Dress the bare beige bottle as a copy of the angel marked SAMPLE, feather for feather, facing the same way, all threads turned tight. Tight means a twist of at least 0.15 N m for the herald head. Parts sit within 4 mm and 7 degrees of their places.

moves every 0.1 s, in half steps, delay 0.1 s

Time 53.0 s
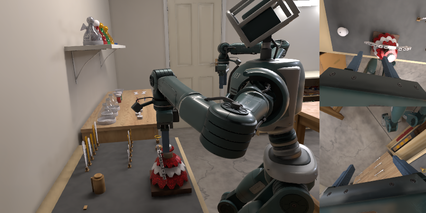C515 R592555578499600501457500410110e667505571 L502573414501600501497499600056e532533347

L489548413499466501500e575558473
L492554416497466500500e570556483
L490558420497466500500
L490564426499466501500
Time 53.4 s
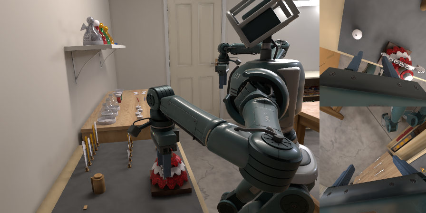C515 R592555578499600501457500410110e667505571 L500582396501600501472499596056e548545341

L492570432500466500500
L496574447499466501500
L496572463499470501500e530514497
L498546480499482501500
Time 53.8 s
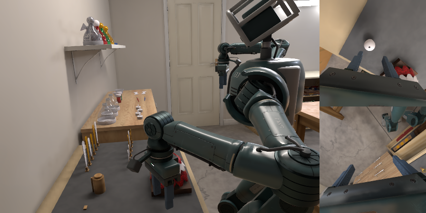C515 R592555578499600501457500410110e667504571 L499597382500600501449500586056e560550339

hold
hold
hold
L497522500
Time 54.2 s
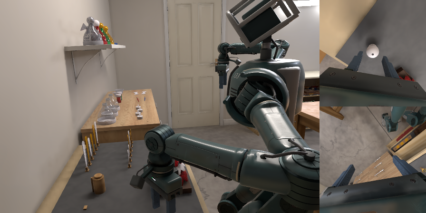C515 R592555578499600501457500410110e667505571 L498603379500600500442500582056e562552339

L497544497
L497548497
L500538500e503506500
L500520500e501508501
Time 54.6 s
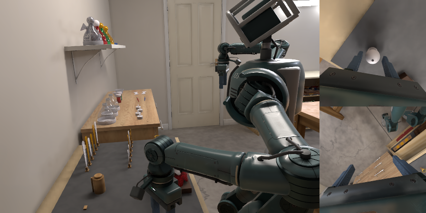C515 R592555578499600501457500410110e667505571 L498611379500600500442500582056e562551339

L500506500
hold
L500500500500500500488
L500500500
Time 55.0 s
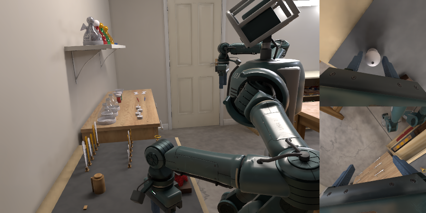C515 R592555578499600501457500410110e667505571 L498613379500600500442500582056e562552339

hold
hold
L500500500500500500488
hold
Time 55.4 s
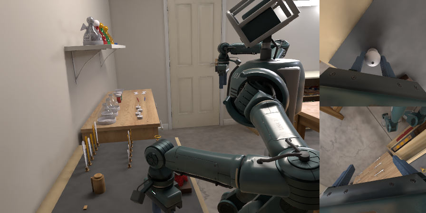C515 R592555578499600501457500410110e667505571 L498613379500600500442500582040e562552339

hold
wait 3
L500472500
L501440504
L504420526
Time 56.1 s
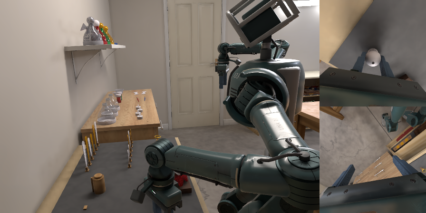C515 R592555578499600501457500410110e667505571 L498611379500600500442500582039e562551339

L507414550e467492502
L508416568e449486506
L509420578501500499500e439476507
L510428583
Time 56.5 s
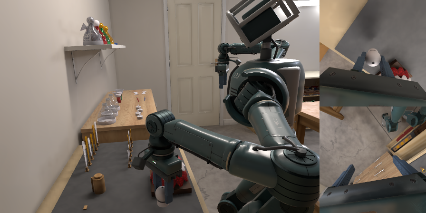C515 R592555578499600501457500410110e667505571 L499593388499600500442500582039e556549340

L511432587
L511436590
L510440595
L510450598
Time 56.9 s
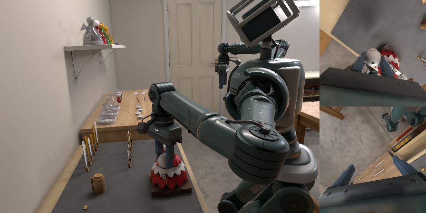C515 R592555578499600501457500410110e667505571 L501578406500600500442500582039e540539343

L511460603
L512484600
L509506588e440442559
L506512554
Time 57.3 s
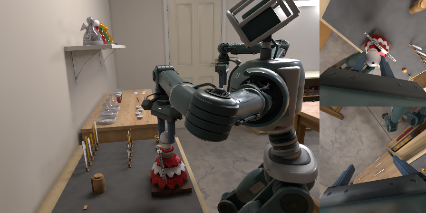C515 R592555578499600501457500410110e667505571 L504570427500600499442500582039e522524355

L500506521
hold
hold
hold
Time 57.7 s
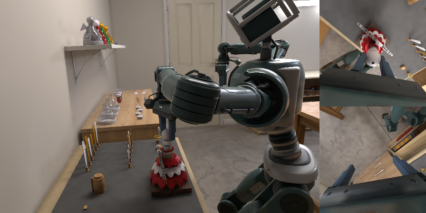C515 R592555578499600501457500410110e667505571 L504571434500600500442500582039e517519360

hold
L500502500
L499506499
L499510499
L499510499
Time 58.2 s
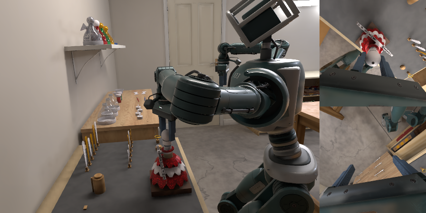C515 R592555578499600501457500410110e667505571 L504572434500600500442500582039e517519360

L500510500
L500510500
L500510500
L500500500
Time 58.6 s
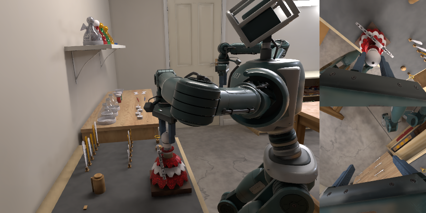C515 R592555578499600501457500410110e667505571 L504574434500600500442500582039e517520360

hold
hold
hold
hold
hold
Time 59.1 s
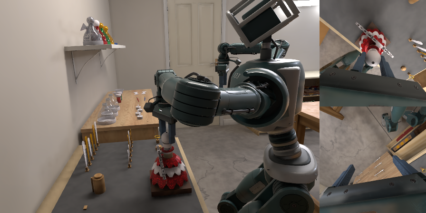C515 R592555578499600501457500410110e667505571 L504574434500600500442500582039e517520360

L500490500
L500482500
L500486500
hold
hold
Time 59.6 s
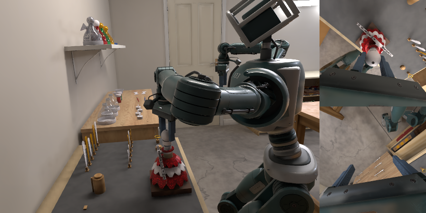C515 R592555578499600501457500410110e667505571 L504572434500600500442500582039e517519360

hold
L500504500
L500508500
L500510500
L500510500
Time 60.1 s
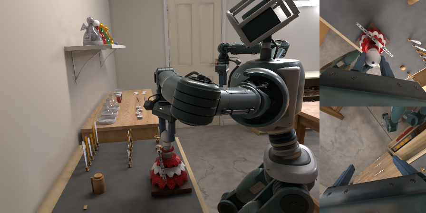C515 R592555578499600501457500410110e667505571 L504573434500600500442500582039e517520360

L500510500
L500510500
L500510500
L499510499
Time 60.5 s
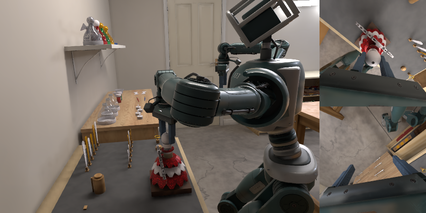C515 R592555578499600501457500410110e667505571 L504575434500600500442500582039e517520360

L499510499
L499510499
L500500500
hold
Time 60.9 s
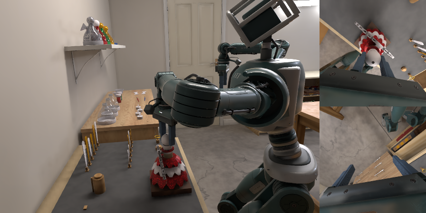C515 R592555578499600501457500410110e667505571 L504576434499600500442499582039e517521360

hold
hold
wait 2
L500500497500542500500
L500500497499584501500
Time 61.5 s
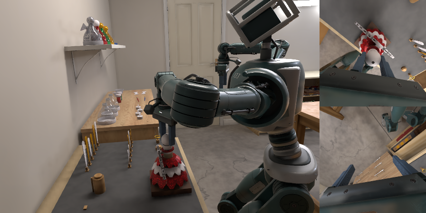C515 R592555578499600501457500410110e667505571 L504576434500600500442500582039e517521360

L500500497499602501500
L500500497499604501500
L500502497499604501500e502502496
L499502496499602501500
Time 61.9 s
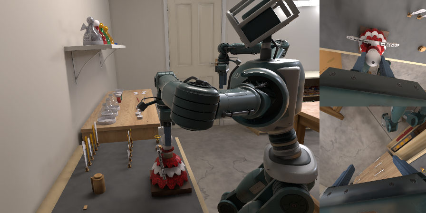C515 R592555578499600501457500410110e667505571 L504576434500600501506499600039e517522359

L499500496499604501500
L499500496499604501500e501500499
L497500497499604501500
L497500497499602501500
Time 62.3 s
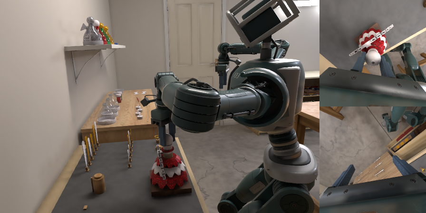C515 R592555578499600501457500410110e667505571 L504576434500600501573499568039e517523359

L496500498500602503500
L496500498500604503500
L496500498498604504500e501494499
L496500498498602504500
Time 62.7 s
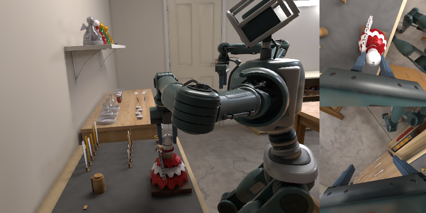C515 R592555578499600501457500410110e667505571 L504576433501600501600499499039e517524359

L496500498498602504500
L497500500500604503500
L497500500500604503500
L497500500501604504500
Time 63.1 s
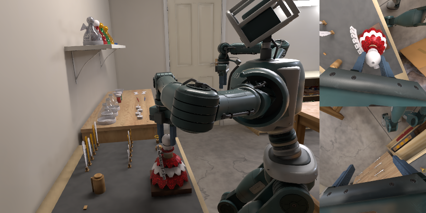C515 R592555578499600501457500410110e667505571 L504576434501600500573499431039e517523359

L497500500501604504500e503500497
L499500501500604503500
L499500501500602503500
L500500500501602501500
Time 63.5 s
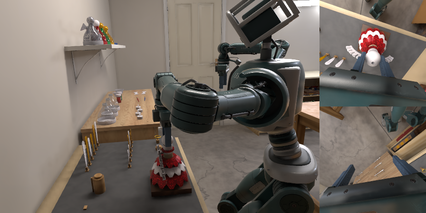C515 R592555578499600501457500410110e667505571 L504576434500600500505500400039e516524360

L499500499500604500500e501500499
L500500500499604501500
L500500500499602501500
L499500499500596503510
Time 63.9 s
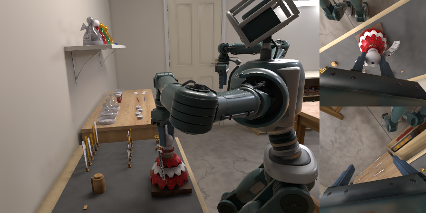C515 R592555578499600501457500410110e667505571 L504576434500600500435500424039e516524360

L497500497500562500509
hold
L500500500
L501500501499492501500
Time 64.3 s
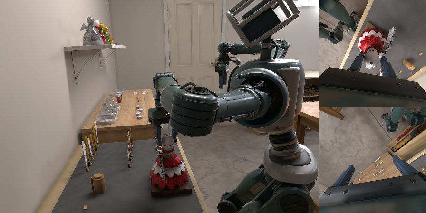C515 R592555578499600501457500410110e667505571 L504577434500600500408501461048e516525359

L500500500500456500500e501494499
L500500500501416499500
L499500499501394499500
L499500499500390500500
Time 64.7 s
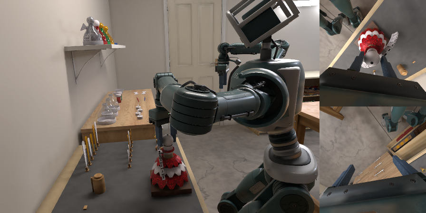C515 R592555578499600501457500410110e667505571 L504576434500600500424500435048e516524360

L499500499500390500500e501494499
L500500500501390499500
L500500500501390499500
L501500499501388499500
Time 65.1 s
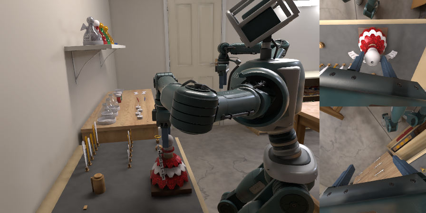C515 R592555578499600501457500410110e667505571 L503576434500600500494500400048e517524359

L501500499501390499500e504496496
L501500499501392499500
L500500500501390499500
L501500499501390499500
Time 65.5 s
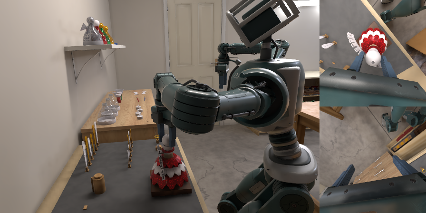C515 R592555578499600501457500410110e667505571 L504576433500600501568500427048e517524359

L501500499501390499500e503494500
L500500500500390500500
L501500501499390499500
L503500500500392497500
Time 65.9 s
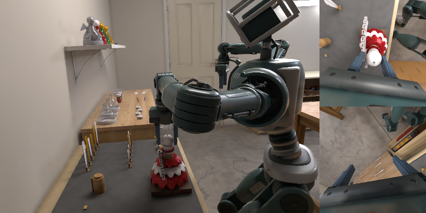C515 R592555578499600501457500410110e667505571 L504576433500600501600500499048e517523359

L501500499501390499500
L500500500501390499500e503492500
L501500501501392499500
L500498503500390500500
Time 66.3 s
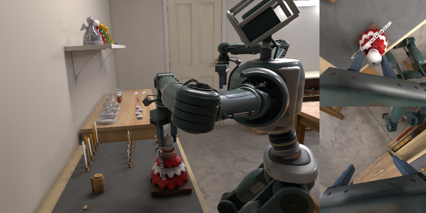C515 R592555578499600501457500410110e667505571 L504577433500600501570499571048e517523359

L501500501500390500500
L500500500501390499500
L500500500501390499500e501496499
L499500501501390499500
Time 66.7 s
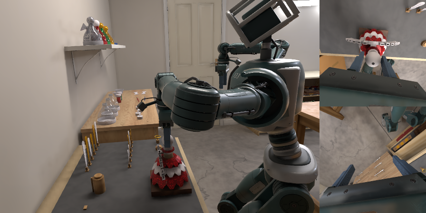C515 R592555578499600501457500410110e667505571 L504576434500600501497499600048e517522359

L500500503501392499500
L500500503501390499500
L499500501500390497500e498490504
L499500501500396497500
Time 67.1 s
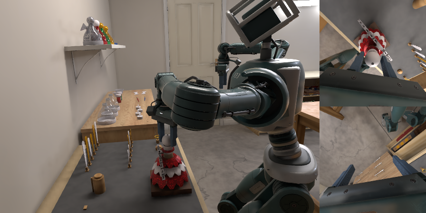C515 R592555578499600501457500410110e667505572 L504576434499600501426499568048e517522359

L499500501500434500500
hold
hold
hold
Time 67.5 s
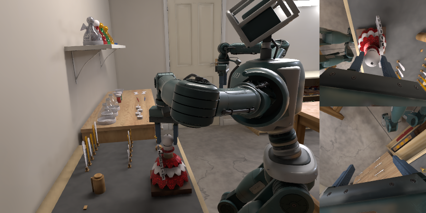C515 R592555578499600501457500410110e667505572 L504577434500600500403499524048e517521360

L500500500500500500484
hold
hold
L497500500
hold
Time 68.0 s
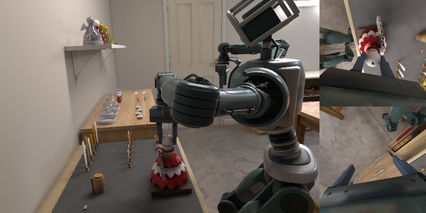C515 R592555578499600501457500410110e667505572 L504577434500600500403500524039e517521360

L497500500500500500492
L497500500500522500500
L497500500500562500500
L499500499499592501500
L499500499500604503500e503502497
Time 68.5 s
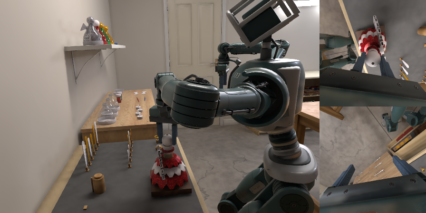C515 R592555578499600501457500410110e667505572 L504576434500600500410500543039e517521360

L499500499500604503500
L499500499499604501500
L499500499500604503500
L497500497500604503500e503500497
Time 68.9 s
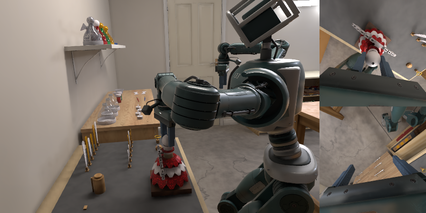C515 R592555578499600501457500410110e667505571 L504577434500600500463500593039e517522359

L497500497500604503500
L497500497500604503500
L497500497500604503500
L497500497499604501500
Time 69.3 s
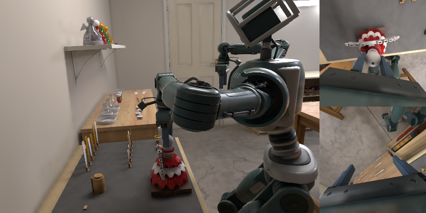C515 R592555578499600501457500410110e667505572 L504577434500600501537499593039e517523359

L497500497497602503500e500496500
L496500498498602504500
L496500498498604504500
L495500497498604504500
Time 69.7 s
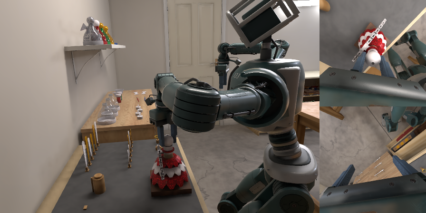C515 R592555578499600501457500410110e667505571 L504577434501600501590499543039e517523359

L495500497498602504500
L495500497498602504500e500498500
L496500498500602506500
L494500500500604506500
